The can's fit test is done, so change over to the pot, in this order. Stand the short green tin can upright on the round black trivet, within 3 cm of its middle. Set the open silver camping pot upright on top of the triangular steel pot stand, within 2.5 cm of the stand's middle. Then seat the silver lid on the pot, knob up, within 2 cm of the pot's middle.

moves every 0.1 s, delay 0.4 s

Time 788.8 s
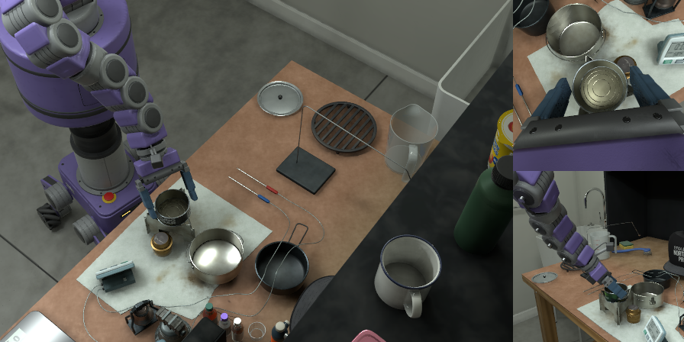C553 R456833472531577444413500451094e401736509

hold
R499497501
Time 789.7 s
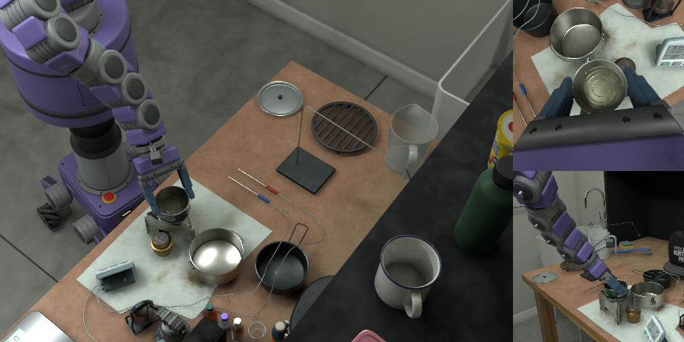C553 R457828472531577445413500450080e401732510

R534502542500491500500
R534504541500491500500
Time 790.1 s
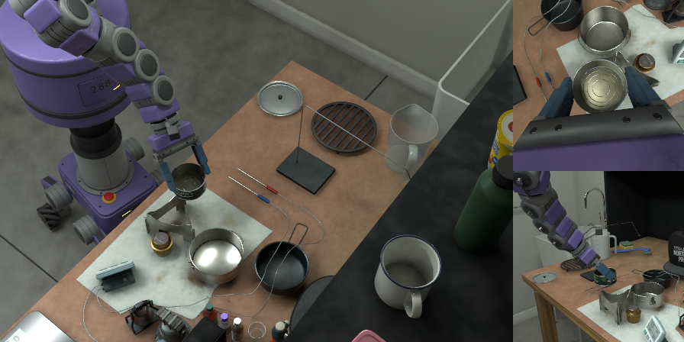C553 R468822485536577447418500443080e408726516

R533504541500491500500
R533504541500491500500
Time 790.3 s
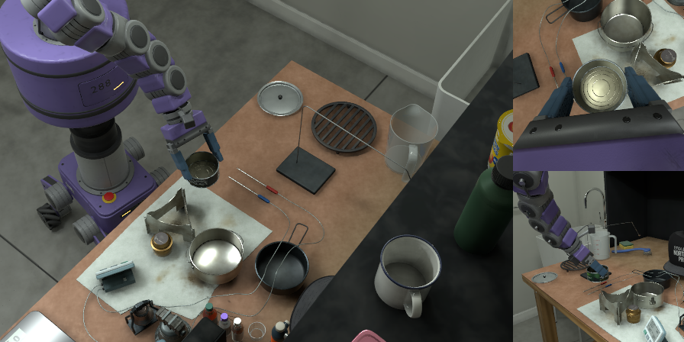C553 R475823495539577450422499438080e414727518

R533504540500491499500
R534504539500491499500e533506520
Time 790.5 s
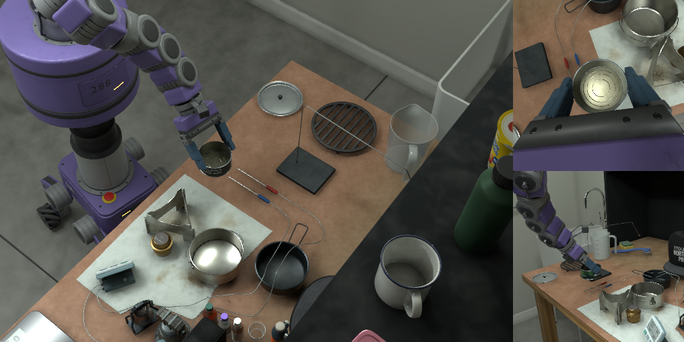C553 R483824504543577453426500433080e421729521

R535505539500491499500
R536505538500491500500
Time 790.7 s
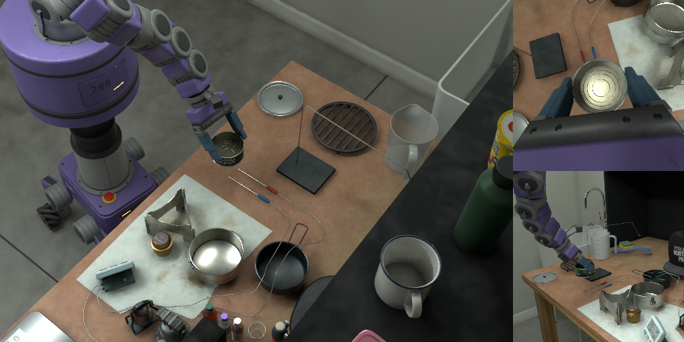C553 R491826513546577456431500428080e428730525

R537505535500491500500
R540505532500491499500e539502530
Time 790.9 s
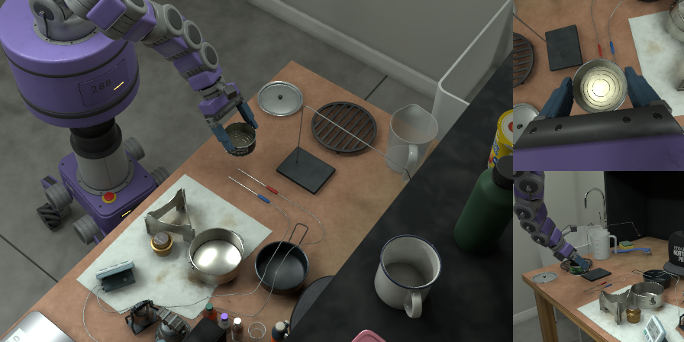C553 R498827521549577459436500423080e434732529

R542505529499491499500
R544504525500491499500
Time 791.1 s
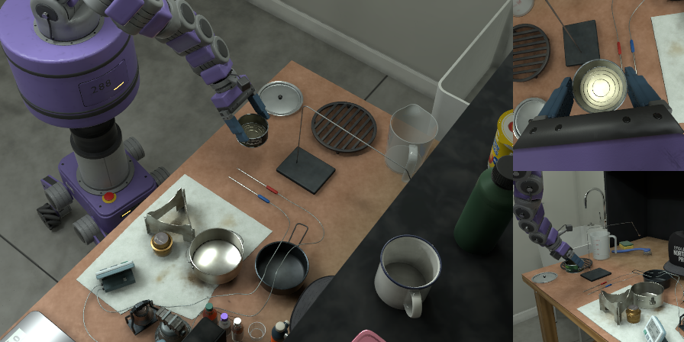C553 R506828530551577463441500419080e442733534

R545503520500491499500
R546504514500490499500
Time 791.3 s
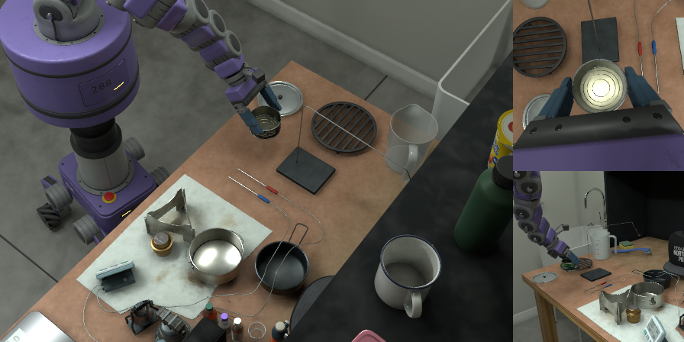C553 R515830538553578466447500415080e450733540

R547504508500491499500
R548504505500491499500
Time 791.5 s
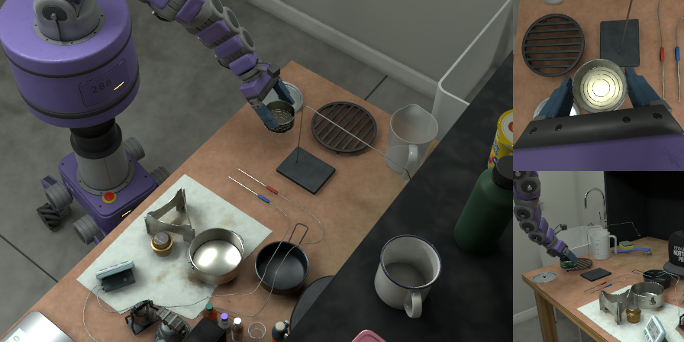C553 R525832544556578470453499412080e459734547

R547506503500491499500
R542508502500492499500
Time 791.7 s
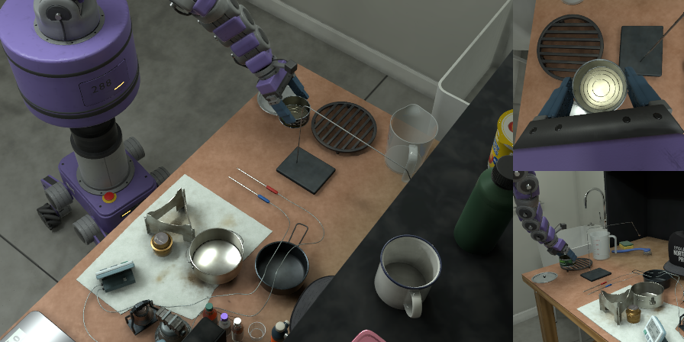C553 R536833549558577474459500409080e468734554

R533510502500493499500
R520512502
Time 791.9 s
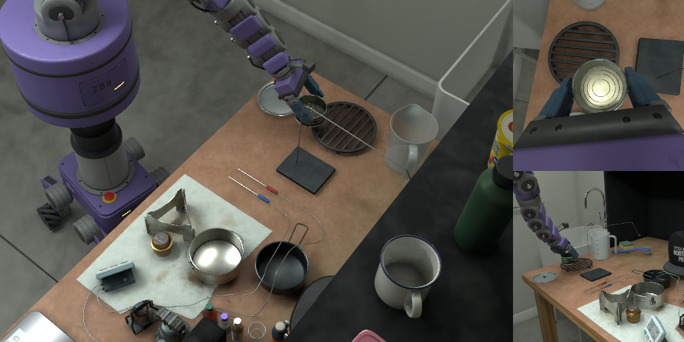C553 R547835551559578478465500406080e476735560

R509510499500498498500
R501507499
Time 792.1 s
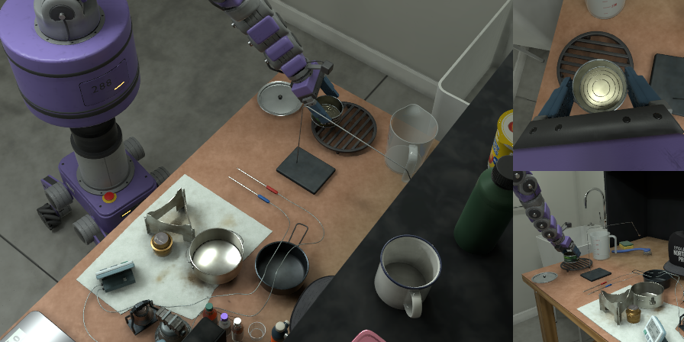C553 R558837552560578482472500404080e484738565

hold
hold
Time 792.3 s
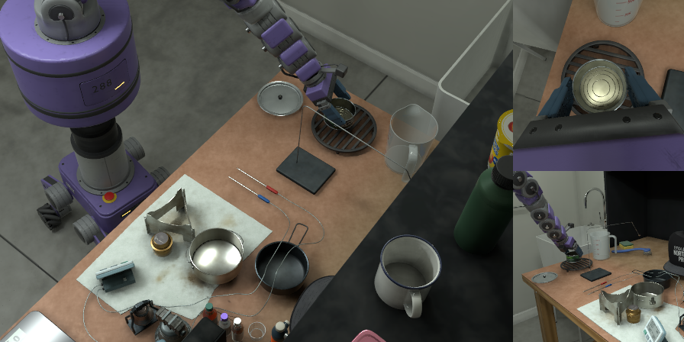C553 R566840553561578485477499403080e490743568

hold
R498499500
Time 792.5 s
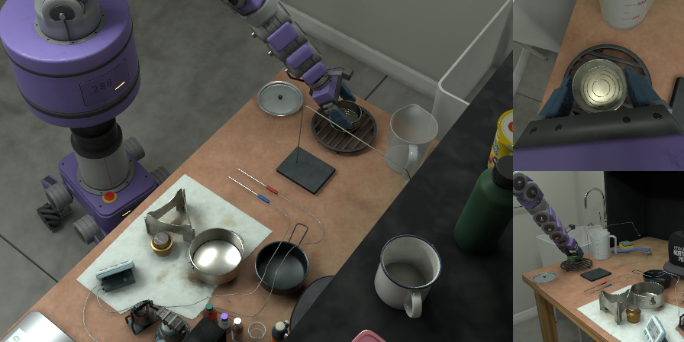C553 R568843554562578487479500402080e491747570

hold
R498499500
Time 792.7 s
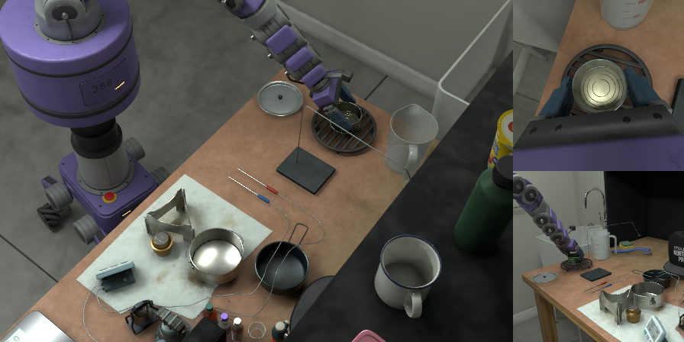C553 R569843553562577486479500402080e491748570

R498500500
R498502500
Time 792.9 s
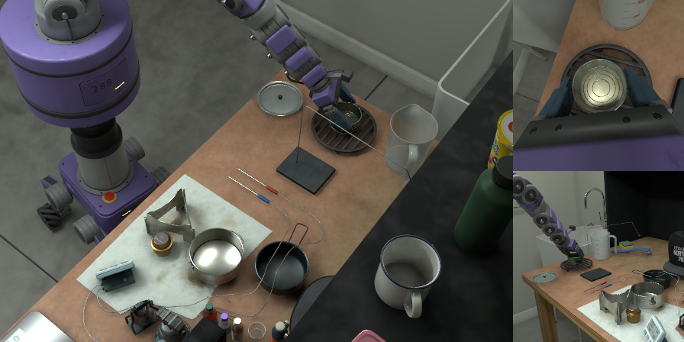C553 R569843553562577486479500402080e491748570

R498503501
R498504500
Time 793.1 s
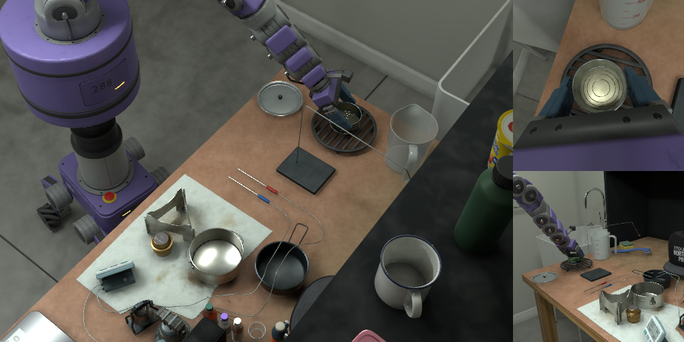C553 R569844553562577486479500402080e491748570

R498504499
R499504500
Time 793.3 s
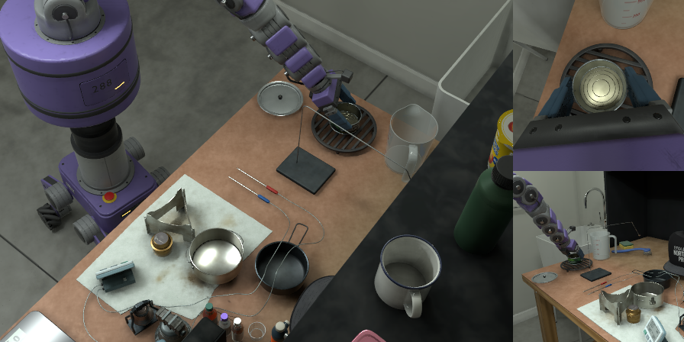C553 R569844553562577487479500402080e491749570

R498498500
R498498500
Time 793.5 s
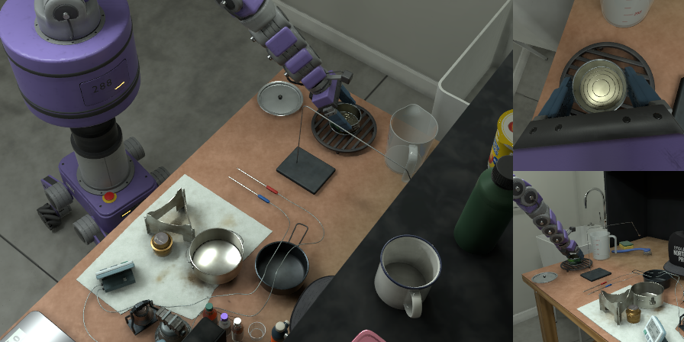C553 R569845553562577487479500402080e491750571

hold
hold
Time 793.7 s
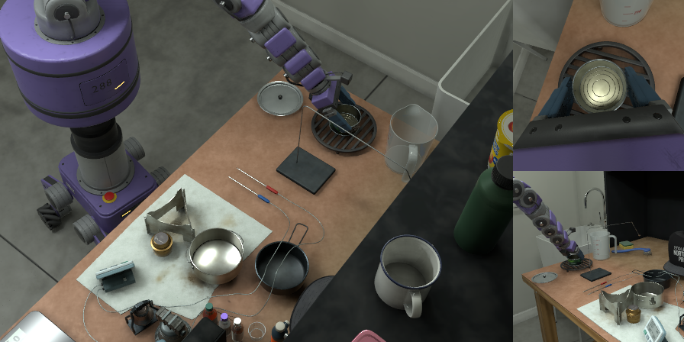C553 R569846553563577486479499402080e490751571

hold
hold
